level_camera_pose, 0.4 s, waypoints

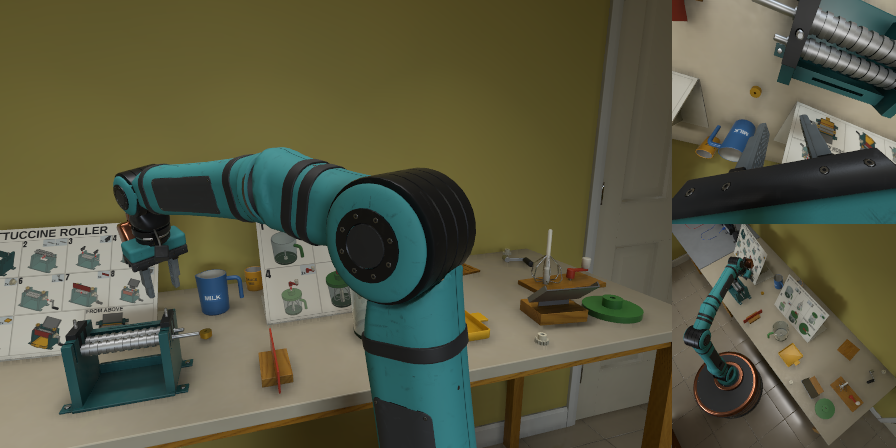R -378 311 808, -9 96 28, -71 14 -69, 44. Base. Camera 472, -1 23 97, 100 3 0
R405578452491596528429514431044 B500500500

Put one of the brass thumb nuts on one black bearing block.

R417583469496599512452509413044
